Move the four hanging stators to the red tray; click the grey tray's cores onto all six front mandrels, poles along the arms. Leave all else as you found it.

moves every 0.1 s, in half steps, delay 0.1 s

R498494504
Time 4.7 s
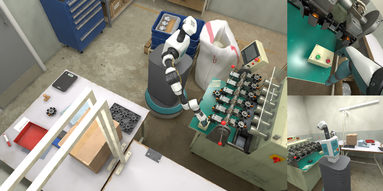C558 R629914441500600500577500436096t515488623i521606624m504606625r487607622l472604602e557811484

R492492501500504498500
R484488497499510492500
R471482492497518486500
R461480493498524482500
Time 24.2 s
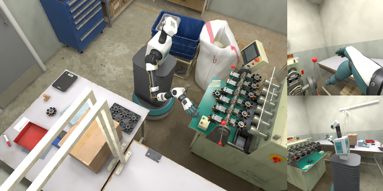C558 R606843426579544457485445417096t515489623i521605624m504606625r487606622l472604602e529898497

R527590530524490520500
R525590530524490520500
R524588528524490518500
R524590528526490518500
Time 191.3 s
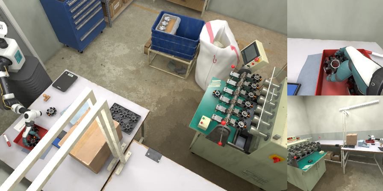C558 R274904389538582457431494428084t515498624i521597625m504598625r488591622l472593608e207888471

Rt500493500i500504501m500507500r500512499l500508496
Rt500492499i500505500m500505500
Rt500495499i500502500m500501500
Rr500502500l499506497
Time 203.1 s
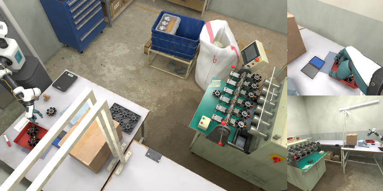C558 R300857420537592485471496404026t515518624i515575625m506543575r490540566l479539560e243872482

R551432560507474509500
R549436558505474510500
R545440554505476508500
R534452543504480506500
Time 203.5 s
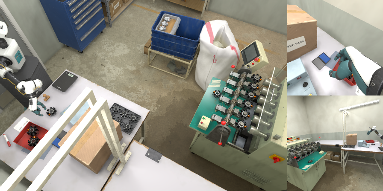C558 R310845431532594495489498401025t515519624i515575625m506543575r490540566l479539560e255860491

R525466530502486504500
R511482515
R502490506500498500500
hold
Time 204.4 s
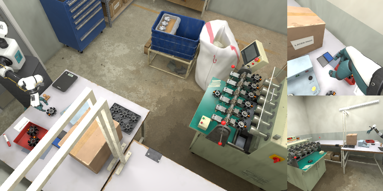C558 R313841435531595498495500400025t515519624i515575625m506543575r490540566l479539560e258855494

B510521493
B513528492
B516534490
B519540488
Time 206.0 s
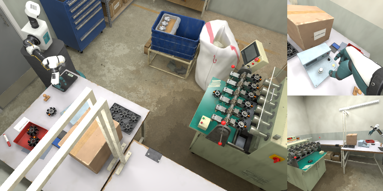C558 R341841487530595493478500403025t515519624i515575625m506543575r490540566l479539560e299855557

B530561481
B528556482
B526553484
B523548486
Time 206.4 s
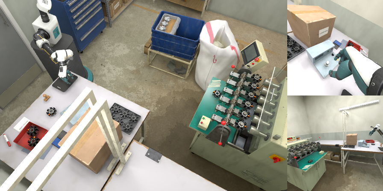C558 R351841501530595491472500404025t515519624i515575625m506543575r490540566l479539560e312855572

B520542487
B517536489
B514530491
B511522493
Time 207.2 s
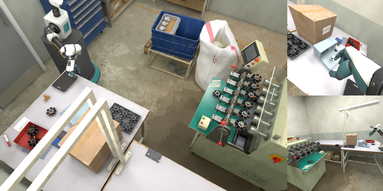C558 R362841514529595490468500405025t515519624i515575625m506543575r490540566l479539560e324855585

B508500500
B513501500
B518501500
B522501500
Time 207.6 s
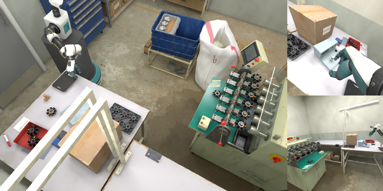C558 R364841513529595490468500405025t515519624i515575625m506543575r490540566l479539560e329855584

B525501500
B529501500
B533502499
B536502499
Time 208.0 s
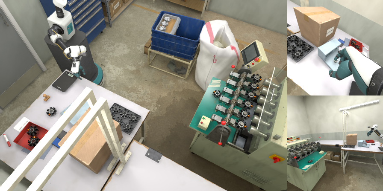C558 R375841509529595490468500405025t515519624i515575625m506543575r490540566l479539560e340855579

B540502500
B542502500
B544502500
B546502500
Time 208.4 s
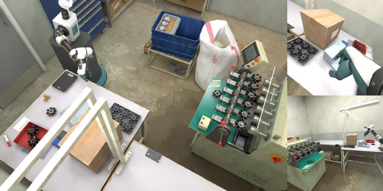C558 R390841503529595490468500405025t515519624i515575625m506543575r490540566l479539560e355855573

B549502500
B550502499
B551503499
B552503500
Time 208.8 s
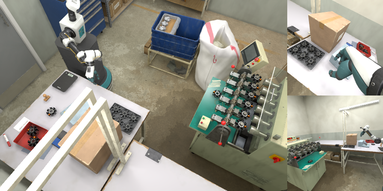C558 R409841495529595490468500405025t515519624i515575625m506543575r490540566l479539560e374855566

B551503500
B551502500
B550502499
B550502499
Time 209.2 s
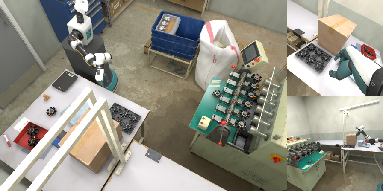C558 R429841488529595490468500405025t515519624i515575625m506543575r490540566l479539560e394855558

B548502500
B547502500
B545502500
B543502499
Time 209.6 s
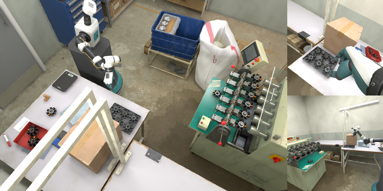C558 R447841480529595490467500405025t515519624i515575625m506543575r490540566l479539560e412855551

B539502500
B535502500
B532502500
B528501500
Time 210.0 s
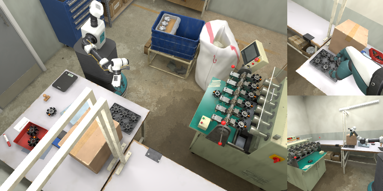C558 R462841475529595490467500405025t515519624i515575625m506543575r490540566l479539560e426855546

B525501500
B521501500
B517501499
B512501500
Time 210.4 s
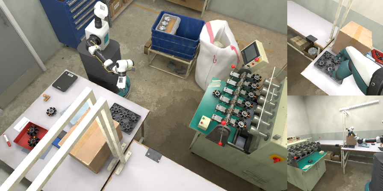C558 R471841471529595490467500405025t515519624i515575625m506543575r490540566l479539560e435855542

B508500500
hold
hold
hold
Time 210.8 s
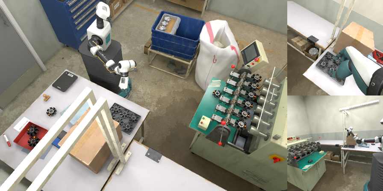C558 R473841470529595490467500406025t515519624i515575625m506543575r490540566l479539560e436855541

hold
hold
hold
hold
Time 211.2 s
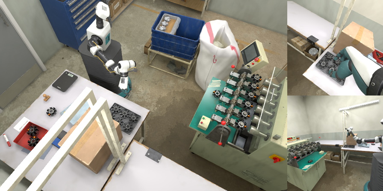C558 R473841470529595490467500406025t515519624i515575625m506543575r490540566l479539560e437855541

hold
R494510499500496500500
R489530491500492500500
R482556481500488500500
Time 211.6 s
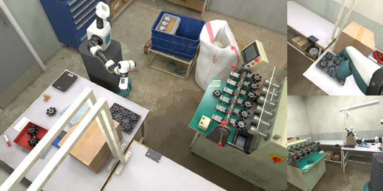C558 R472844469529595490470500405025t515519624i515575625m506543575r490540566l479539560e435858540

R478570474500484500500
R475582470500482500500
R475584470500482500500
R475586470500480498500
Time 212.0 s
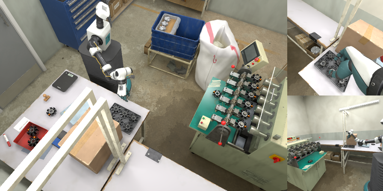C558 R468860463530595494481500402025t515519624i515575625m506543575r490540566l479539560e422870536

R475588470500480498500
R473586468500480500500
R475586470500480500500
R475588468500480500500
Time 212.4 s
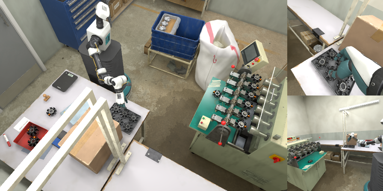C558 R463878456531595499495500400025t515519624i515575625m506543575r490540566l479539560e406878532

R475586470500482498500
R478580472498484500500
R480572478498486500500
R489558489500490500500
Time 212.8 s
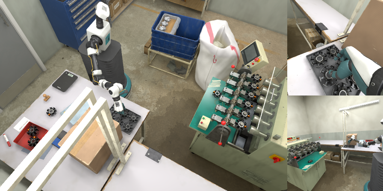C558 R459895450531595502507500400025t515519624i515575625m506543575r490540566l479539560e394882531

R494542497
R498520502
hold
hold
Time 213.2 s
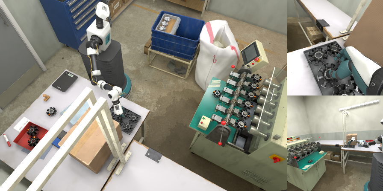C558 R459902450531595503509500400025t515519624i515575625m506543575r490540566l479539560e392884532

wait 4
R500494502
hold
hold
R500496504
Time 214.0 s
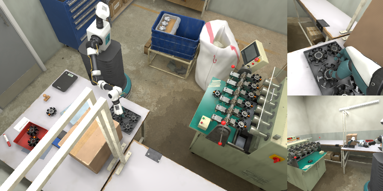C558 R459901449531595503509500400025t515519624i515575625m506543575r490540566l479539560e393884532

hold
hold
R498510502
R496522504498500500500
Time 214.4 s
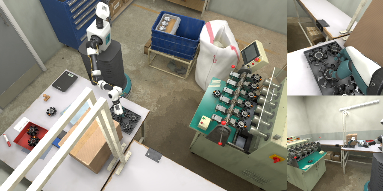C558 R459902450531595503509500400025t515519624i515575625m506543575r490540566l479539560e393884532

R496532504
R498528504
R498526504
R500520504
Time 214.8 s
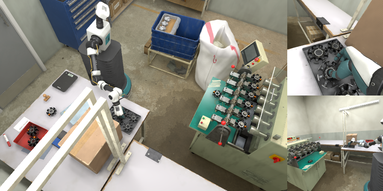C558 R459909450531595502509500400025t515519624i515575625m506543575r490540566l479539560e391886533

R500510502
R498502502
hold
hold
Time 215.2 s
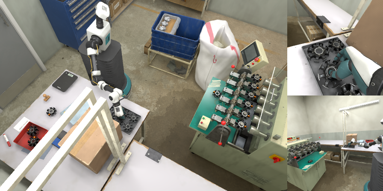C558 R459911450531595502509500400025t515519624i515575625m506543575r490540566l479539560e391887534

hold
Rt500512500i500489500
hold
Rt500512500i500488500
Rt501504498i501495498m500500499r500500499l500500499
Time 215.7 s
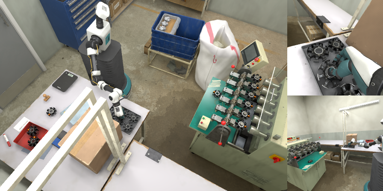C558 R459910450531595502509500400013t515527625i515568626m506543575r490540566l479539560e391887534

Rt502515494i503484494m500500497r500500497l500500498
Rt503526490i505473489l500500497
Rt503528489i504473489m500500497r500500497
Rt502528490i503472489m500500497r500500497l501501497
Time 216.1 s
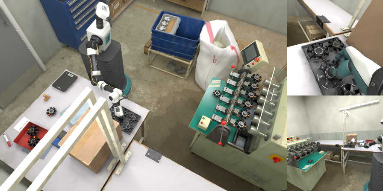C558 R459911450531595502509500400011t515528624i518566625m506543571r490540563l479539557e391887534

R498486504m500500497
R500472504t504528489m500500497r500500497l501501498
R500458502i505473489m500500497l500500498
R500448502t505529489m500500497r500501497l500500498
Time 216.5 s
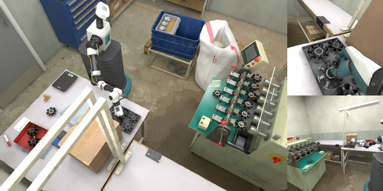C558 R459907450531595502509500400012t514528624i516565625m506544568r490540560l479540554e391886533

R498438504
R498424504m500500497r500501498l500501498
R504426520
R516438547500502500500
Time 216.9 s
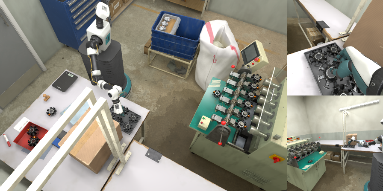C558 R459895451531595502509499400012t514528624i516565625m506544564r490541557l478541552e393882531

R528462576500504500500t506529489m500501499r500501499l500501499
R536480591502506500500
R536492597
R538494599502504500500m500501499r499501499
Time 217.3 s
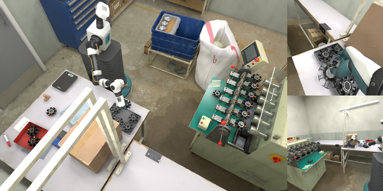C558 R465890467531595501505500400012t515528624i516565625m506545563r490542556l478542551e396888535

R538494599500504500500
R538496599500506500500
R539498601
R538496599502504500500
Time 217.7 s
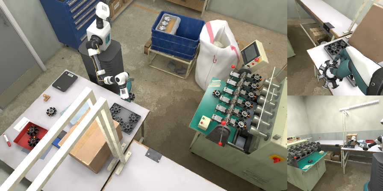C558 R473890486531595500502499400013t515528624i516565625m506545562r490543556l478542551e406897546

R538494597502504500500
R538494599502504500500
R538496599500504500500
R536496593500504500500
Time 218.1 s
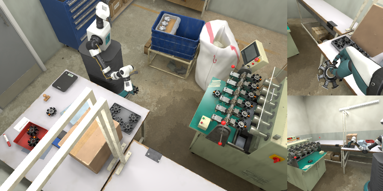C558 R481890505531595499499499400013t515528624i516565625m506545562r490543556l478542551e421902563

R531496580500504500500
R523494560
R513494537502502502500
hold
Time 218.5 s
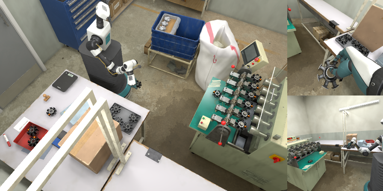C558 R486890518531595498497499400013t515528624i516565625m506545562r490543556l478542551e429903577

R499496506
R498496502
hold
hold
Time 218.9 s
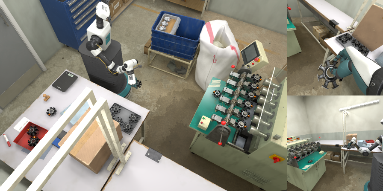C558 R486890518531595499496500400013t515528624i516565625m506545562r490543556l478542551e430903577

hold
B501500501
B504499503
B508498506
B512498509
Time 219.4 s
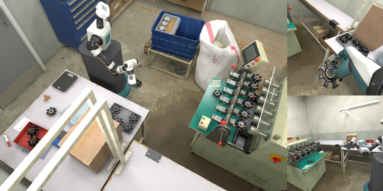C558 R487890519531595499497500400013t515528624i516565625m506545562r490543556l478542551e431903577

B517497512
B522496515
B525495518
B528495521
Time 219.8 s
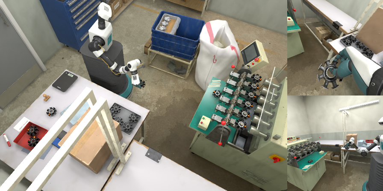C558 R498890518531595500501500400013t515528624i516565625m506545562r490543556l478542551e441903574

B532494524
B537494527
B540494529
B543493531
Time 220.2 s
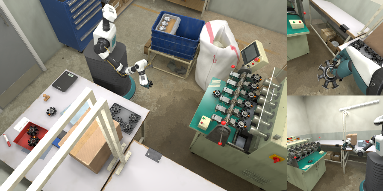C558 R519890518531595502508500400013t515528624i516565625m506545562r490543556l478542551e459903570

B545492533
B547492534
R496492502500500498500 B550492537
B550492537
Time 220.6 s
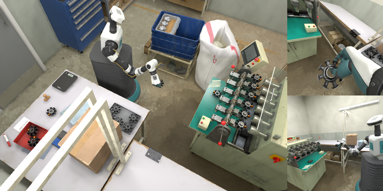C558 R547890521530595505517500402013t515528624i516565625m506545562r490543556l478542551e483903567

R498494504 B552492539
B554491539
B555491540
B554491539
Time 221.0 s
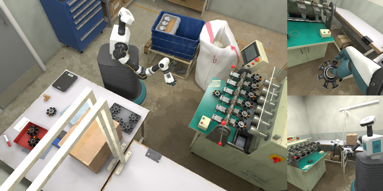C558 R579890528530595508528500404013t515528624i516565625m506545562r490543556l478542551e510903566

B554492540
B553492539
B553491539
B552491538
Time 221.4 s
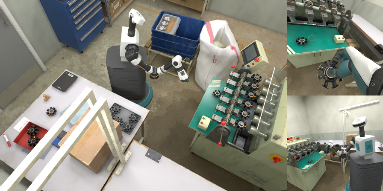C558 R611890539529595512539500408013t515528624i516565625m506545562r490543556l478542551e538903569

B551492537
Ri504474490 B548492535
Rt506530488 B546492534
B544493533
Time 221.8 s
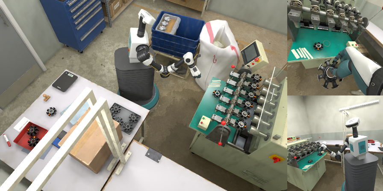C558 R639890551527595515548500413012t515528624i519565625m506545562r490543556l478542551e563903574

B542493530
B538493528
Ri499473488 B535494525
B531495523
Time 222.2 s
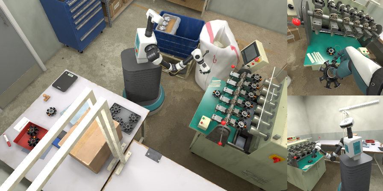C558 R661890564526595517556500417012t515529624i521565625m506545562r490543556l478542551e582903579

B527495520
Rt508529488i500473489 B523496518
B520496514
B515497511
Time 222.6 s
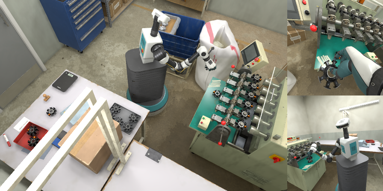C558 R674890573525595519560500420012t516528624i520565625m506545562r490543556l478542551e594903584

B511498508
B506499505
hold
hold
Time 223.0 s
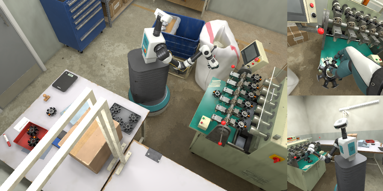C558 R679890577525595519562500422012t519528624i521566625m506545562r490543556l478542551e598903585

hold
hold
hold
hold
